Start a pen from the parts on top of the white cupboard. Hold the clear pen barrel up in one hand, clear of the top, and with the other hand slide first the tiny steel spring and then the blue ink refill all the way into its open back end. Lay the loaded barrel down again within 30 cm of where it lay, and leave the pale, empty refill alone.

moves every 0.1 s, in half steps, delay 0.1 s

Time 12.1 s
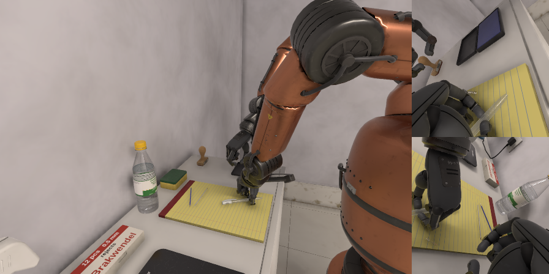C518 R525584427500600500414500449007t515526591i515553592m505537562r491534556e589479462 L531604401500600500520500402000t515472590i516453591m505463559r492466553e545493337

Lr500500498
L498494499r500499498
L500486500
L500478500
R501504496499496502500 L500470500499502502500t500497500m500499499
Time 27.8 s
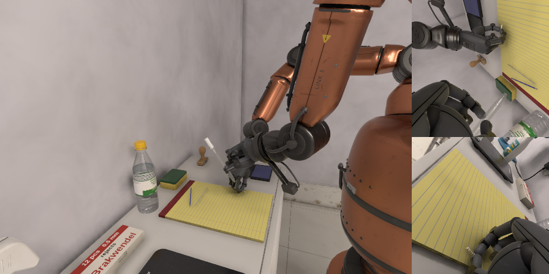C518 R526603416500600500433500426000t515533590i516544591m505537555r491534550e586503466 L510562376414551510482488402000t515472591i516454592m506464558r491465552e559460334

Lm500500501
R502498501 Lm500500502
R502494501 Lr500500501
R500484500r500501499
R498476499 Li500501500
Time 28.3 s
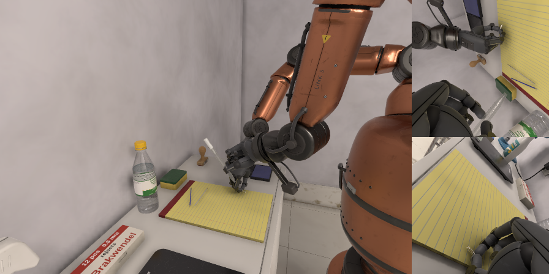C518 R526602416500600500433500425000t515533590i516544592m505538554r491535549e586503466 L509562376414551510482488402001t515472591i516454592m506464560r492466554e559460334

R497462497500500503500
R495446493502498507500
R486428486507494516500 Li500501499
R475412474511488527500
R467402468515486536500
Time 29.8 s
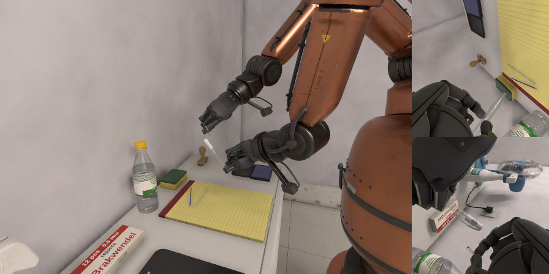C518 R497540388438572530456500410000t515533590i516544592m505538554r491536548e592458419 L509562376414551510482488402001t515472591i515453592m506464560r491466554e559460334

R490492458513500506500
R504510485
R504508498502502501500
hold
hold
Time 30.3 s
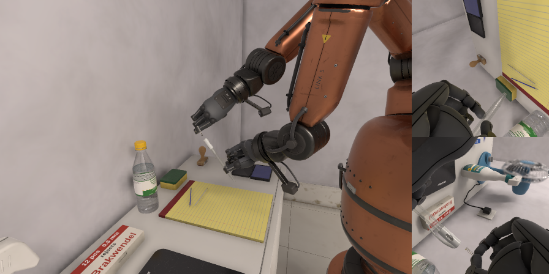C518 R494538381435566537455506411000t515533590i516544592m505538554r491536548e594460403 L510562376414551510482488402001t515472591i515453592m506464560r491466554e559460334

hold
R502504501496500492500
R500506503494500485500
R499506504493500484500
R502506504494500485500
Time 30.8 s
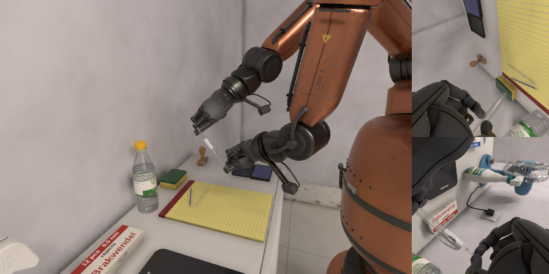C518 R494539381440572535456507411000t515533590i516544592m505538554r491536548e592460407 L510562376414551510482488402001t515472591i515453592m506464560r491466554e559460334

hold
hold
hold
hold
hold
hold
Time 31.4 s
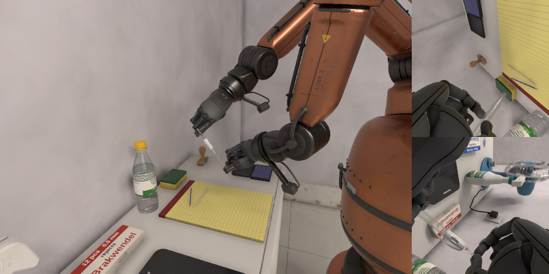C518 R494540381444575534456508410000t515533590i516544592m505538554r491536548e590461411 L509562376414551510482488402001t515472591i515453592m506464560r491466554e559460334

R500500500
hold
R502502501t500503499i501495497
R503504500
R506504499
R507506498
R504506498
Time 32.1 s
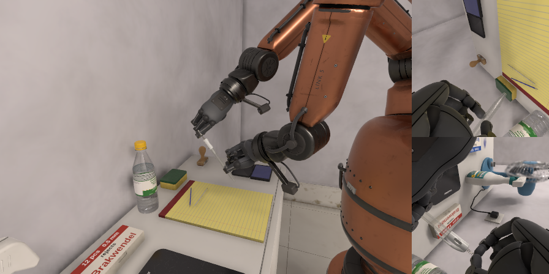C518 R495541381444575534456508410000t515533591i516544592m505538554r491536548e590461411 L510562376414551510482488402001t515472591i515453592m506464560r491466554e559460334

R504506498
R504504498
R504502498
hold
hold
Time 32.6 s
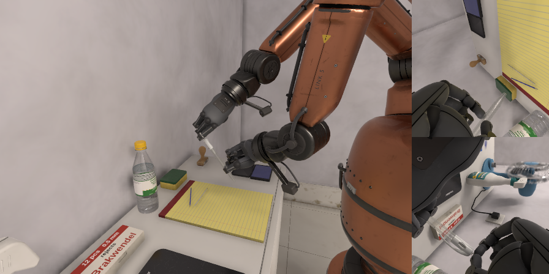C518 R496542381444575534456508410000t515533591i516544592m505538554r491536548e591461410 L510562376414551510482488402001t515472591i515453592m506464560r491466554e559460334

hold
Rt500502499i500498498
Rt500500499i500499500
Rt500498500i500502500
Rt500495500i499504500
Rt500492501i499509499m500500502r500499502
Rt500495500i499507500m500499503r500499504
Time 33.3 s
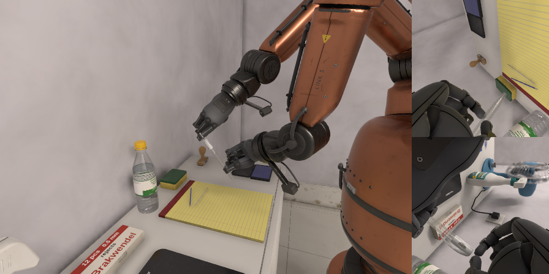C518 R496542381444575534456508410000t515530590i515547592m505538554r491536548e591461410 L510562376414551510482488402001t515472591i515453592m506464560r491466554e559460334

Rm500500505r500499505
Rm500500505r500499504
R499496502m500500505r500499503
R492488504m500499503
R480484509500502497500m500500502r500500502
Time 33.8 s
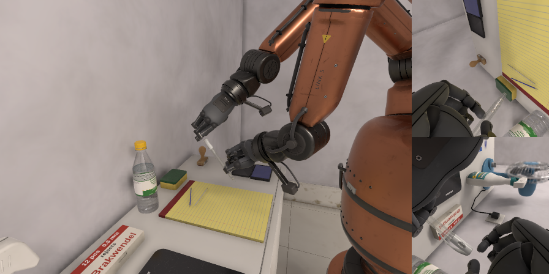C518 R495542381444575534456508411006t515526590i515553592m505537561r491534554e591461410 L510562376414551510482488402001t515472591i515453592m506464561r491466554e559460334

R466484519496508492500m500500501r500500501
R454508534493518484500m500500501
R445546551489528473500
R449568556487530469500
R461566548486528473500
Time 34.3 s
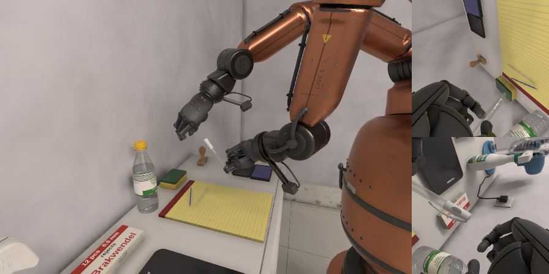C518 R485546390462585537444510418006t515526590i515553592m505536562r491534555e583472416 L510562376414551510482488402001t515472591i515453592m506464560r491466554e559460334

R470556540488528480500
R479554537487530484500
R491562542480536489500
R500570547475544495500
R507572548476548498500
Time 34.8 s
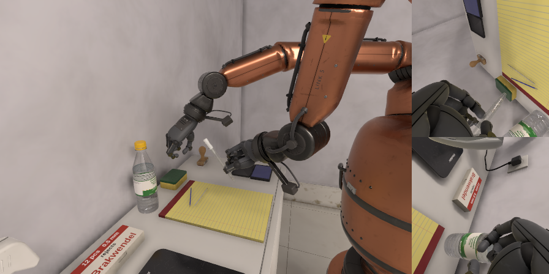C518 R480564401488595530423510437006t515526590i515553592m505536562r491534555e576499418 L509562376414551510482488402001t515472591i515453592m506464560r491466554e559460334

R511570546476550498500
R511570546476550498500
R513572547474550500500
R514576546476550501500
R512576541480544499500
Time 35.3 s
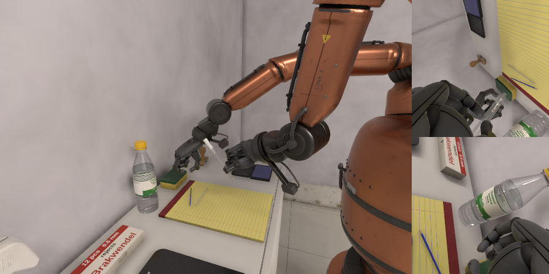C518 R483584413499600509403501477006t515526590i515553592m505536562r491534555e575502423 L509562376414551510482488402001t515472591i515453592m506464560r491466554e559460334

R507564526486528499500
R504546511493512499500
R503522503
hold
R500498500
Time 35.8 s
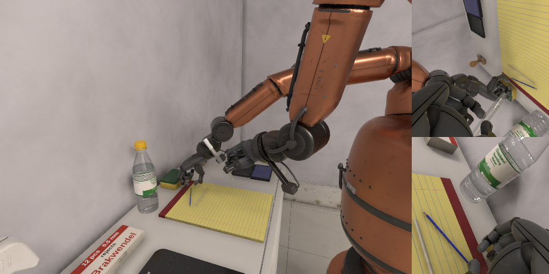C518 R485597418500600500400500495006t515526590i515553592m505536562r491534555e576512425 L510562376414551510482488402001t515472591i515453592m506464560r491466554e559460334

hold
hold
R500500500500502500500
R500504500
R498508499499502502500
R499510502
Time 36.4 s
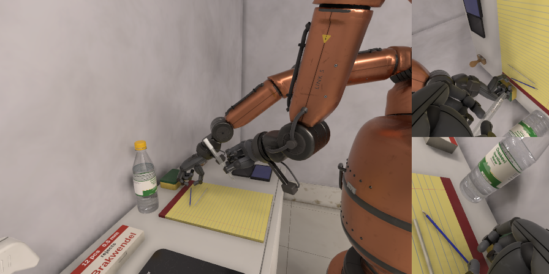C518 R485597418500600500400500496006t515526590i515553592m505536562r491534555e576512424 L510562376414551510482488402001t515472591i515453592m506464560r491466554e559460334

R499510502
R497508500
R497508500
R500510500
R500510500
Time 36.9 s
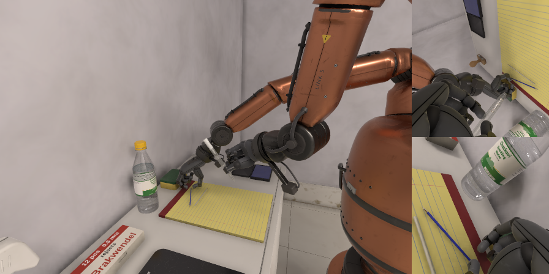C518 R484600418500600499400500496006t515526590i515553592m505536562r491534555e576517424 L510562376414551510482488402001t515472591i515453592m506464560r491466554e559460334

R500510500
R500510500
R500508500
R500510500
R500510500
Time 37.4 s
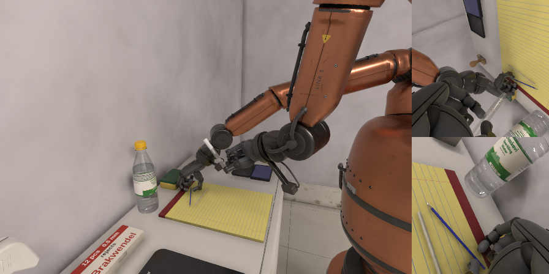C518 R484603418500600499400500496006t515526590i515553591m505536562r491534555e577521424 L510562376414551510482488402001t515472591i515453592m506464561r491466554e559460334

R500498500
R503498500i500502501
hold
hold
hold
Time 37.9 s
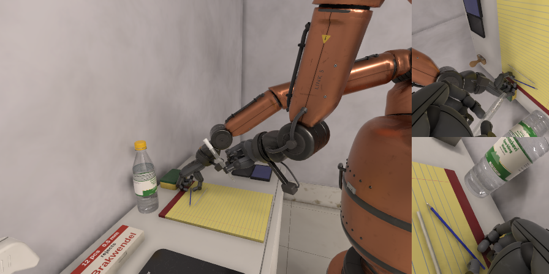C518 R484603418500600499400500496006t515526590i515553591m505536562r491534555e577522424 L509562376414551510482488402001t515472591i515453592m506464560r491466554e559460334

R500500500
Rt500503500i500497500
Rt500505500i500495500
hold
Ri501495500
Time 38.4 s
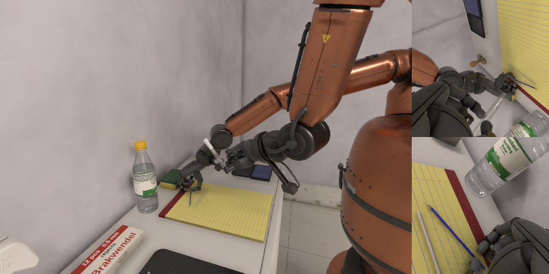C518 R484603418500600499400500496002t515529590i515550591m505536562r491534555e577522424 L510562376414551510482488402001t515472591i515453592m506464560r491466554e559460334

Rt500502500i501495500
Rt500502500
Rt500503500i500496500
Rt500504500i500497500
Rt500504500
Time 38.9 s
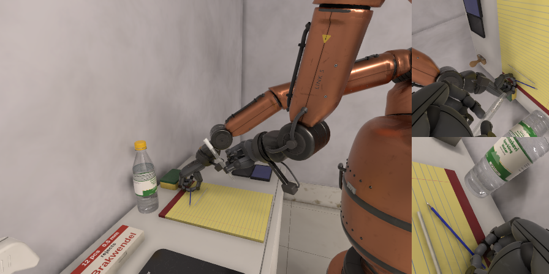C518 R484603418500600499400500496000t515533591i516544591m505536562r491534555e577522424 L510562376414551510482488402001t515472591i515453592m506464560r491466554e559460334

R500502500t500501499i500499499
Rt500501498i500498498m500500498r500500498
Rm500500497
Rr500500497
Rm500500497
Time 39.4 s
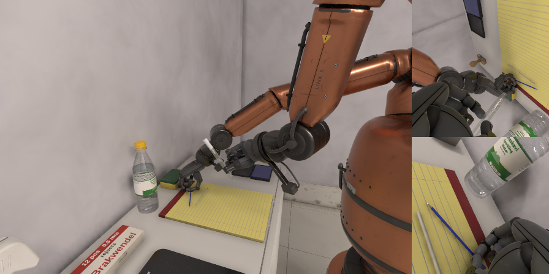C518 R484603418500600499400500496000t515532590i516544591m505537560r491534553e577523424 L510562376414551510482488402001t515472591i515453592m506464560r491466554e559460334

hold
Rr500501499
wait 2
R503496500
R503490500
R500480500
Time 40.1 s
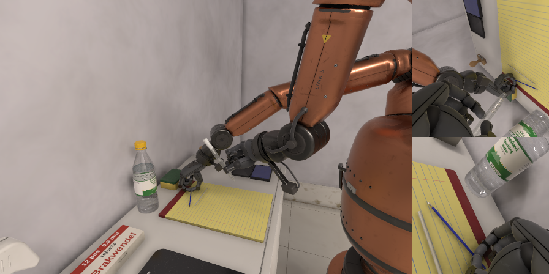C518 R484603418500600499400500496000t515532590i516544591m505537558r491535551e577522424 L510562376414551510482488402001t515472591i515453592m506464561r491466554e559460334

R500474500502500501500
R498456496503496503500
R498440490506490505500
R495428481512476510500
R495424472519464515500
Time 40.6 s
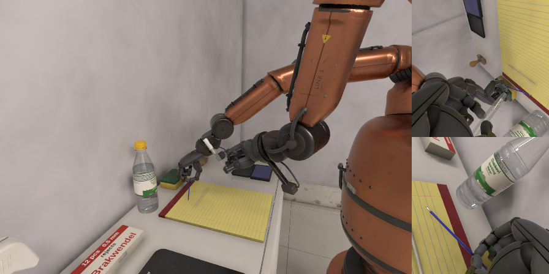C518 R483592416497600503400497491000t515532590i516544591m505537558r491535551e575509424 L509562376414551510482488402001t515472591i515453592m506464560r491466554e559460334

R492424465522458518500
R494426464523456519500
R494428466522456521500
R494428466520456519500
R494422464524458518500
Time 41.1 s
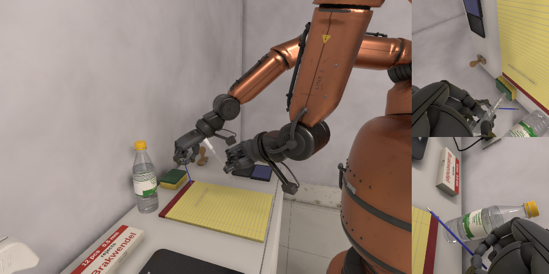C518 R481571408474595518414486451000t515532590i516544591m505537558r491535551e577491425 L510562376414551510482488402001t515472591i515453592m506464560r491466554e559460334

R495412459528460516500
R500404453531466513500
R505398450534474510500
R508392447536478507500
R506392445536478507500
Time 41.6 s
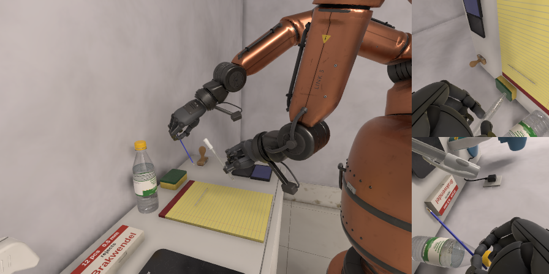C518 R480546396455583533436496423000t515532590i516544591m505537558r491535551e581477422 L509562376414551510482488402001t515472591i515453592m506464561r491466554e559460334

R508394447536478507500
R512400448536480507500
R516436459526486506500
R518484476513494503500
R512506492504498501500
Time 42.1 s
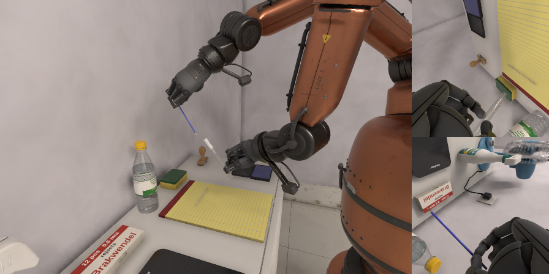C518 R483523384444569546449516415000t515532590i516544591m505537558r491535551e588466411 L510562376414551510482488402001t515472591i515453592m506464561r491466554e559460334

hold
hold
hold
R502504501502498494500
R501508506502496488500
R499508507503494487500
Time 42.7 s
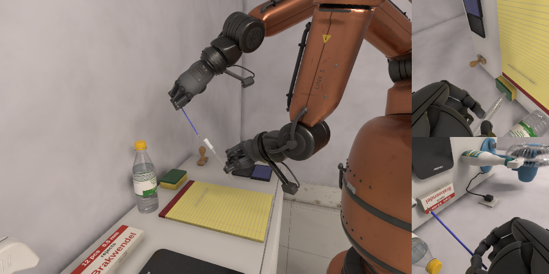C518 R484524383445569547450518415000t515532590i516544591m505537558r491535551e588465410 L510562376414551510482488402001t515472591i515453592m506464561r491466554e559460334

R501506506502494488500
R503504503501498493500
hold
hold
hold
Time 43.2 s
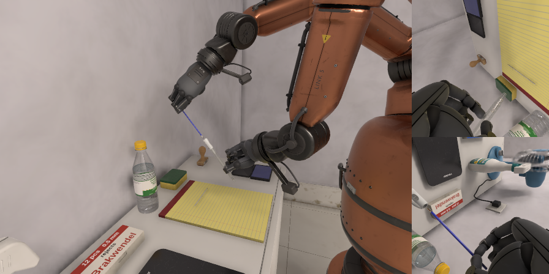C518 R484526384449573546455523414000t515532590i516544591m505537558r491535551e586469413 L510562376414551510482488402001t515472591i515453592m506464560r491466554e559460334

hold
R502498501
hold
R503500500
R503502500
R504504498
R504506498
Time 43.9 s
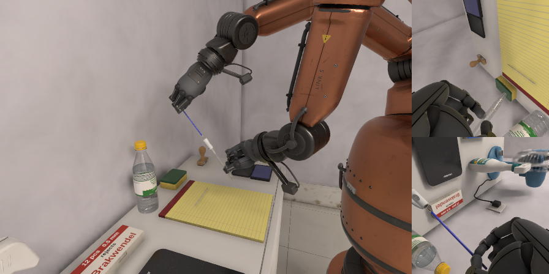C518 R484526384449573546455523414000t515532590i516544591m505537558r491535551e586468413 L510562376414551510482488402001t515472591i515453592m506464560r491466554e559460334

R504504498
R506504499
R506504499
R504504498
hold
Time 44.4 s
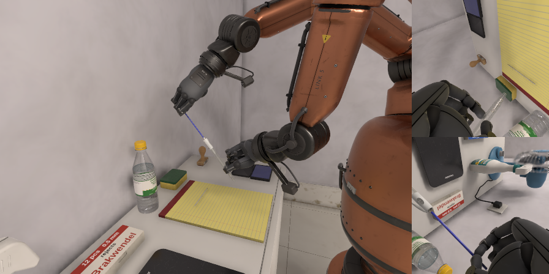C518 R485527384449573546455523414000t515532590i516544591m505537558r491535551e586467413 L510562376414551510482488402001t515472591i515453592m506464560r491466554e559460334

hold
hold
R506506499
R513514497
R517520496
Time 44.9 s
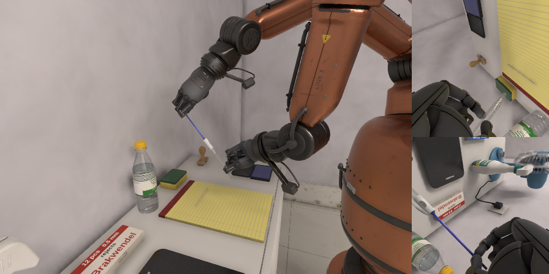C518 R486529384449573546455523414000t515532590i516544591m505537558r491535551e587467413 L509562376414551510482488402001t515472591i515453592m506464561r491466554e559460334

R519524492
R521528494
R522530492
R521528494
R521526494
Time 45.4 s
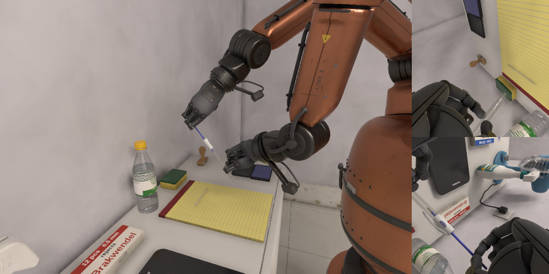C518 R491536382449573546455523414000t515532590i516544591m505537558r491535551e589465410 L510562376414551510482488402001t515472591i515453592m506464560r491466554e559460334

R515520497
R510512498i500499500
R506506499t500501500
Rt500499500i500501500
Rt500496500i500503500
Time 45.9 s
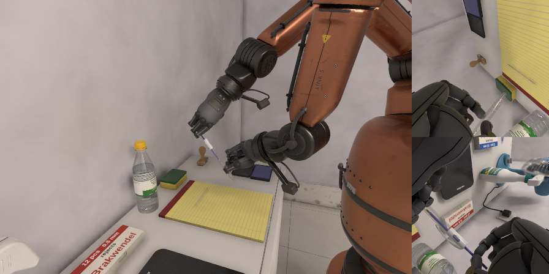C518 R494540381449573546455523414000t515532590i516544591m505537558r491535551e590464407 L510562376414551510482488402001t515472591i515453592m506464560r491466554e559460334

Rt500494500i499506499
Ri499508500m500500502r500500502
Rm500499503r500499503
Rt500498500r500499503
Rm500500502
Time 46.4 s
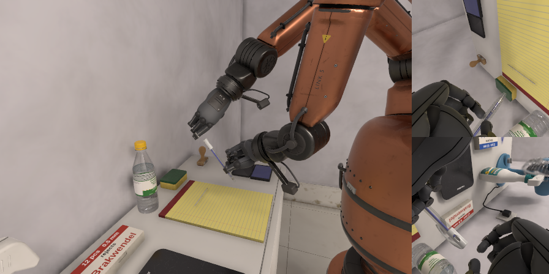C518 R494540381449573546455523414005t515527590i515552591m505536560r491534554e590464407 L510562376414551510482488402001t515472591i515453592m506464560r491466554e559460334

Rm500501502r500500501
hold
hold
R489482504
R480464512
R485448531
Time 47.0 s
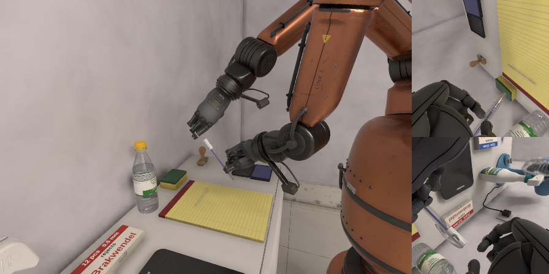C518 R493539381449573546455523414006t515526590i515553591m505537562r491534555e590464408 L510562376414551510482488402001t515472591i515453592m506464560r491466554e559460334

R499438548t499494500i499506500 L502502504500500497500
R514438561t498485501i498516500 L513516516500498490500
R522446565 L526532534499496479500
R519460552t498490501 L536550553500494466500
R513474534t499496500 L545566565500494456500
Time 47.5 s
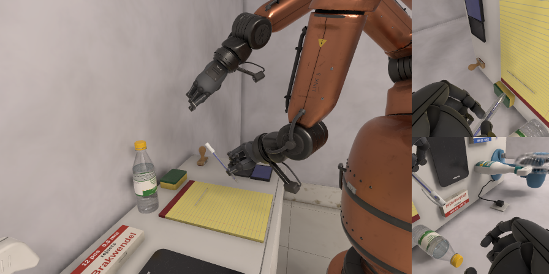C518 R494524394449572546455523414024t513514591i513566591m505537562r491534555e593455420 L512566380419558509482490402001t515472591i515453592m506464561r491466554e558461336

R506488515 L548572571501494452500
L549572569501492452500
L548572568500492450500
Rt501499500 L543572564500494450500
L530570548498496449500
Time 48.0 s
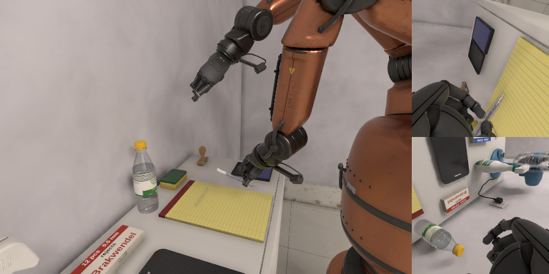C518 R496520399449573546455523414030t512510591i513569591m505537562r491534555e595453424 L526586398451587504486497401001t515472591i515453592m506464561r491466554e551472347

L517564527497498451500
L504544508498498465500
R501498498 L496524499499498479500
L498508499
hold
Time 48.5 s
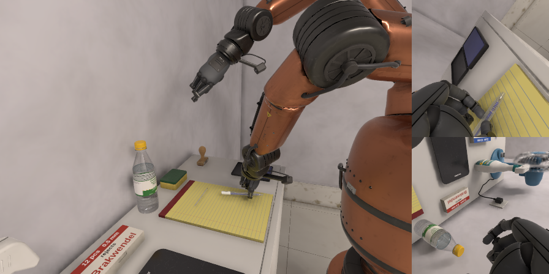C518 R495520399449573546455523414031t513510591i513569591m505537562r491534555e595453424 L531601405486599501488500401001t515472591i515453592m506464561r491466554e546496333

L502498501
hold
hold
hold
hold
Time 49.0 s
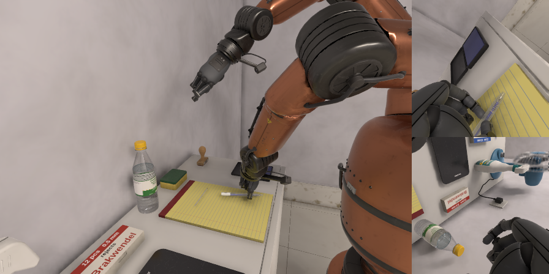C518 R496520399449573546455523414031t513510591i513569591m505537562r491534555e595452424 L531601405486599501488500401001t515472591i515453592m506464561r491466554e546497331

L501500498
hold
hold
L500498500
hold
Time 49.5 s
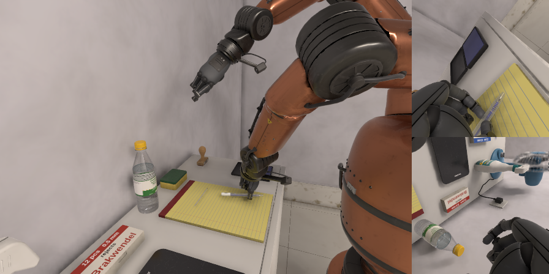C518 R496520399449573546455523414031t513510591i513569591m505537562r491534555e595452424 L531601405486599501488500401001t515472591i515453592m506464561r491466554e546497331

L500502500500500497500
L499508502499500492500
L497510500498498490500
L498510499499498494500
L500510500
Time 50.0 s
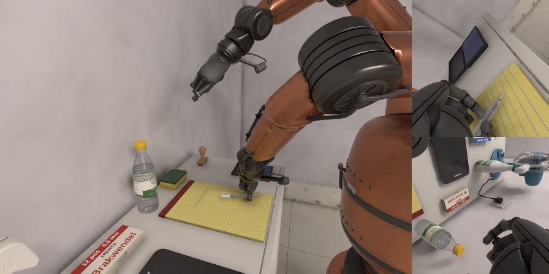C518 R496520399449573546455523414031t513510591i513569591m505537562r491534555e595452424 L531603405491600500489499401001t515472591i515453592m506464561r491466554e546503328

L500510500
L500498500t499500500
Lt500500501i500500501
Lt500502500i500498500
Lt500504500i499495500
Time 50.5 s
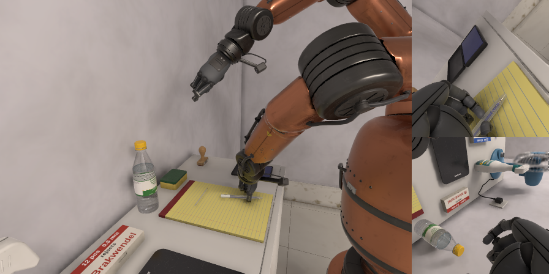C518 R496520399449573546455523414031t513510591i513569591m505537562r491534555e595452424 L531604405492600501489500401001t515472591i515453592m506464561r491466554e546504327

L501500498t500508501i499490500
Lt500505500i499492500m500500501r500500501
Lt500502499
L500492500m500500501r500500501
L502482501t500499500r500500501
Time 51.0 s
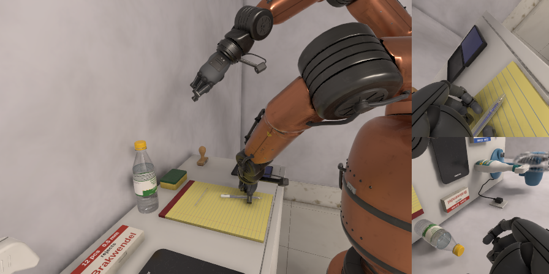C518 R496520399449573546455523414031t513510591i513569591m505537562r491534555e595452424 L531604405492600501489500401012t515478591i515444591m506464561r491466555e546504327

L502468501
L502454501t499502500i499498500
L500436500m500500501
L501426498t499505500i499495500
L501434498
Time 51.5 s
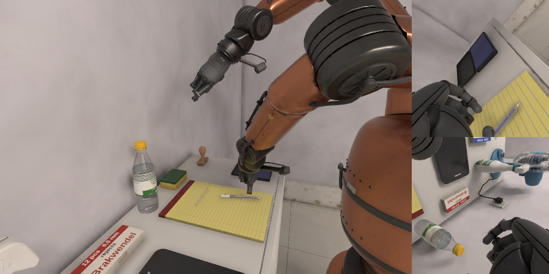C518 R496520399449573546455523414031t513510591i513569591m505537562r491534555e595452424 L531593405491600501489500401013t514479590i514442592m506464562r491466555e547496326

L502448501
L502470501t500502500
hold
hold
hold
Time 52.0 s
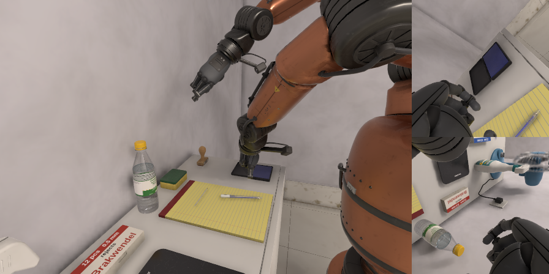C518 R496520399449573546455523414031t513510591i513569591m505537562r491534555e595452424 L531582405492600501489500401020t514483591i514438592m506464563r491466555e549487324

L500500500
hold
hold
hold
hold
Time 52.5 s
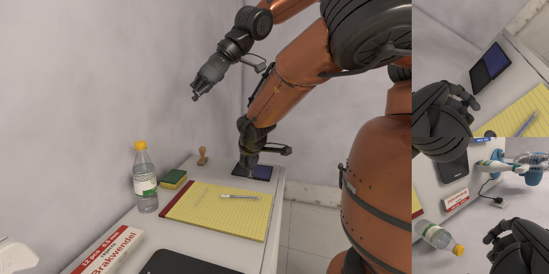C518 R496520399449573546455523414031t513510591i513569591m505537562r491534555e595452424 L531582405492600501489500401020t514483591i514438592m506464563r491466555e549488323

hold
hold
hold
hold
hold
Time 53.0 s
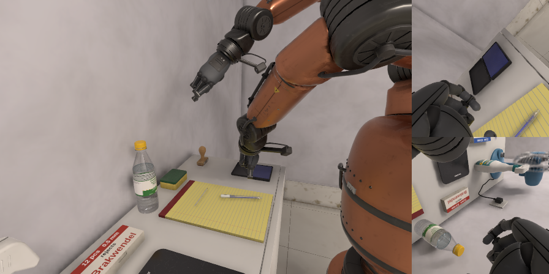C518 R496520399449573546455523414031t513510591i513569591m505537562r491534555e595452424 L531582405492600501489500401020t514483591i514438592m506464563r491466555e549488323

done
